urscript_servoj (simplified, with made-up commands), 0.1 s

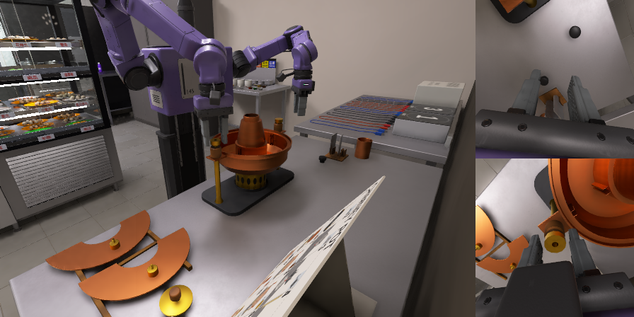R joints 151 20 22 109 -18 -62 -109, 476 -192 220, 0 0 -100, 35 94 0, 40. L joints 134 57 49 118 81 93 -103, 441 240 221, 0 0 -100, -81 58 0, 40. Torso joints 725. Base. Camera 1009 -562 455, -70 59 -41, 65 76 -2
right: servoj([2.6313, 0.3455, 0.3797, 1.9058, -0.3062, -1.0904, -1.9095])
right: rq_move(146)
left: servoj([2.3435, 0.9927, 0.8510, 2.0607, 1.4193, 1.6275, -1.7977])
left: rq_move(146)
set_torso([0.725])
set_base([0.000, 0.000, 0.0000])

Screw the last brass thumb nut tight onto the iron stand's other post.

right: servoj([2.5549, 0.4902, 0.5045, 1.9024, -0.4627, -1.2054, -2.3719])
set_base([0.000, 0.000, 0.0002])
